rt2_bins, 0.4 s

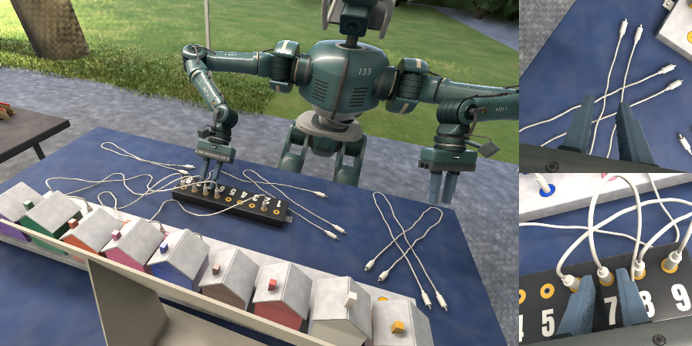R 507 -321 65, 67 -1 -74, 0 -100 1, 24. L 466 290 171, 41 15 -90, 35 -94 0, 24. Base. Camera 1067 -26 597, -77 -19 -62, -29 96 7

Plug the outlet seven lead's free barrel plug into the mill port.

0 105 133 184 130 155 102 199 128 128 128 128 128 128 199 128 128 128
